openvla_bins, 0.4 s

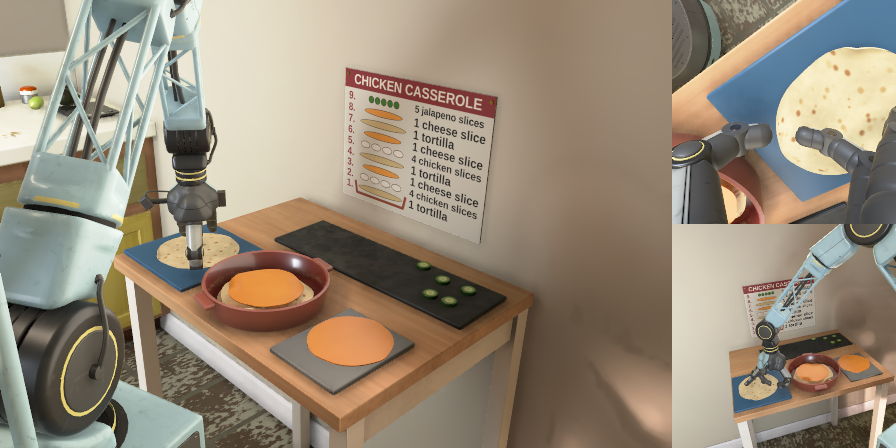R -290 73 1337, -3 90 44, -16 -43 89, 24, tips 0 -25 158, 30 119 162, 0 23 160, -30 125 157. Base. Camera 1496, 2 -92 -40

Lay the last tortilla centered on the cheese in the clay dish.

127 134 132 128 128 128 41 128 128 128 128 129 126 128 128 128 128 128 128 128 128 128
